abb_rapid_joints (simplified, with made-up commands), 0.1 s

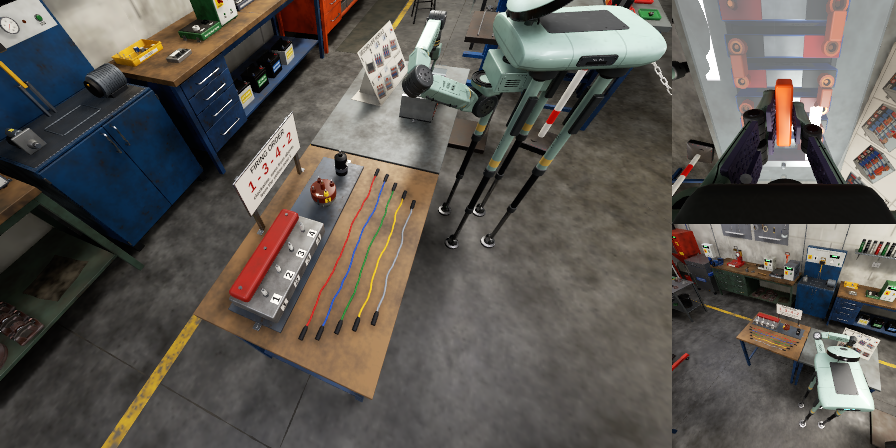R joints -22 112 58 124 53 101 -2, 433 -240 172, 0 0 -100, 94 -34 0, 16. Torso joints 607. Base. Camera 765 1218 947, 9 -57 -82, -100 -5 -7
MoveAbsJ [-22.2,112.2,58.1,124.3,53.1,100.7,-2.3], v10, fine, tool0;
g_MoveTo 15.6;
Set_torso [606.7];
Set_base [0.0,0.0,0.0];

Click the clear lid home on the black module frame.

MoveAbsJ [-22.3,111.9,58.7,125.1,53.6,100.1,-2.5], v40, fine, tool0;
g_MoveTo 7.8;
